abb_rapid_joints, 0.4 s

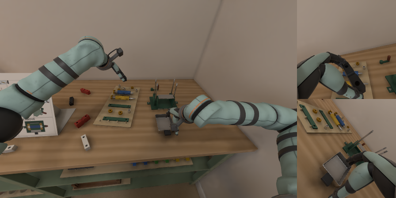R joints 63 79 -43 143 91 -105 111, 420 -213 104, 0 0 -100, 100 0 0, 81, tips 13 -10 103, 20 89 104, 6 90 105. L joints 95 32 -48 72 82 -87 102, 667 -14 237, 9 -49 -86, -98 -17 0, 70, tips 13 2 105, 20 -81 105, 6 -80 105. Torso joints 204. Base. Camera 172 -25 476, 75 -21 -63, -24 -97 4
T_ROB_R: MoveAbsJ [62.7,78.5,-43.4,143.0,90.8,-105.2,111.1], vmax, fine, tool0;
T_ROB_R: g_MoveTo 80.6;
T_ROB_R: Set_thumb [12.7,-10.3,103.3];
T_ROB_R: Set_index [19.8,88.9,104.3];
T_ROB_R: Set_middle [5.5,89.6,105.3];
T_ROB_L: MoveAbsJ [94.5,32.3,-47.7,72.4,81.6,-87.0,101.5], vmax, fine, tool0;
T_ROB_L: g_MoveTo 69.9;
T_ROB_L: Set_thumb [12.6,2.4,105.0];
T_ROB_L: Set_index [19.9,-80.6,105.4];
T_ROB_L: Set_middle [5.7,-79.7,105.1];
Set_torso [203.6];
Set_base [0.0,0.0,0.0];

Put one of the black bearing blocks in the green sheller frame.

T_ROB_R: MoveAbsJ [62.4,78.9,-43.2,143.1,90.7,-104.8,110.9], vmax, fine, tool0;
T_ROB_R: Set_thumb [12.6,-10.3,103.3];
T_ROB_R: Set_index [19.8,89.0,104.3];
T_ROB_R: Set_middle [5.6,89.6,105.3];
T_ROB_L: MoveAbsJ [94.7,32.1,-47.8,72.4,81.6,-87.1,101.7], vmax, fine, tool0;
T_ROB_L: g_MoveTo 55.3;
T_ROB_L: Set_thumb [14.0,-18.7,106.0];
T_ROB_L: Set_index [19.1,-69.0,106.3];
T_ROB_L: Set_middle [5.1,-69.0,104.7];
Set_base [37.6,38.3,-12.1];
